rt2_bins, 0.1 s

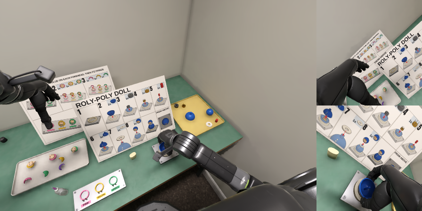R 348 -154 43, 0 0 -100, 99 15 0, 48, tips 15 14 124, 23 77 125, 6 77 125, -10 43 56, -22 42 51. L 439 196 342, 0 0 -100, -100 0 0, 96, tips 15 12 123, 21 -106 124, 4 -106 125, -13 -107 122, -28 -104 102. Base. Camera 66 -24 674, 64 -21 -74, -32 -95 0

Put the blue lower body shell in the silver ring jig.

0 128 128 127 128 128 128 167 128 128 128 128 128 128 128 128 128 128 128 128 128 128 128 128 128 128 128 128 128 0 128 128 128 128 128 128 128 128 128 128 128 128 128 128 128 128 128 128
